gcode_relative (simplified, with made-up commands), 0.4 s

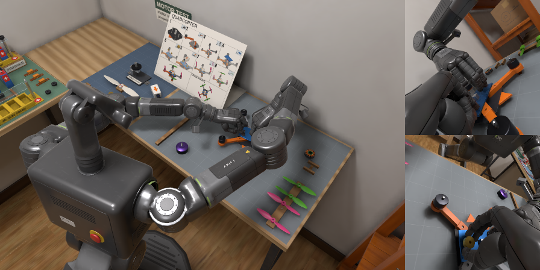R 542 -341 44, 0 0 -100, -74 67 0, 17, tips 15 30 125, 23 63 126, 7 61 125, -10 40 64, -21 39 58. L 536 -266 35, 16 -58 -80, -21 77 -60, 0, tips 21 -44 80, 17 -48 124, 6 -43 74, -10 -40 66, -22 -38 60. Base. Camera -240 -455 935, 59 28 -76, 42 -91 0

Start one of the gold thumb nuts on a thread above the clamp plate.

T1 G91 G1 X-0.4 Y0.2 Z-0.6 A-0.1 B-0.4 C-31.3 S0.5
T1 M100 (thumb) -0.1 3.5 -1.7
T1 M100 (index) 0.4 -1.4 -0.2
T1 M100 (middle) 0.0 -1.7 -0.9
T1 M100 (ring) 0.1 0.4 -2.4
T1 M100 (little) -0.3 1.0 -1.9
T2 G91 G1 X0.2 Y0.2 Z0.0
